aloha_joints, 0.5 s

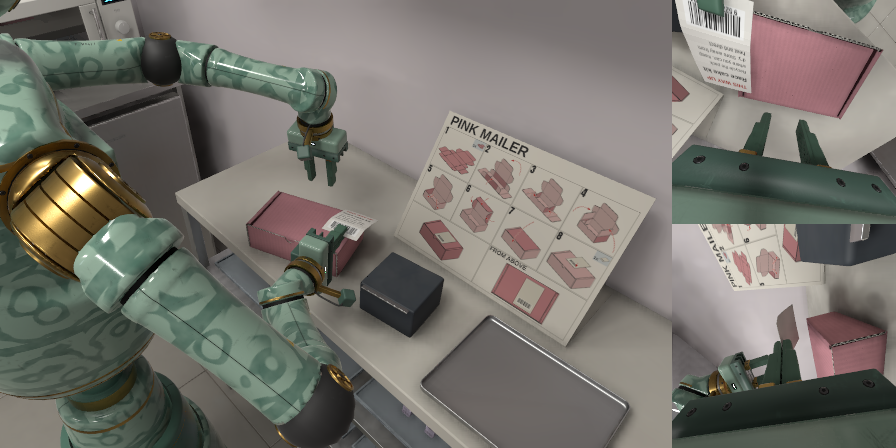R joints 29 49 -77 109 -53 -55 41, 468 -160 123, 94 34 -4, -5 1 -100, 0. L joints 84 -3 -92 57 106 -100 114, 535 -32 159, 13 5 -99, -36 93 0, 36. Torso joints 449. Base. Camera -44 -702 775, 52 56 -65, 73 -68 0
[1.463, -0.060, -1.607, 0.998, 1.847, -1.737, 1.986, 0.33, 0.512, 0.863, -1.349, 1.911, -0.923, -0.965, 0.722, 0.00, 0.449, 0.000, 0.000, 0.000]

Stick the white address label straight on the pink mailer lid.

[1.460, -0.061, -1.608, 0.997, 1.844, -1.734, 1.985, 0.33, 0.493, 0.639, -1.391, 1.861, -0.852, -1.056, 0.567, 0.00, 0.449, 0.000, 0.000, 0.000]
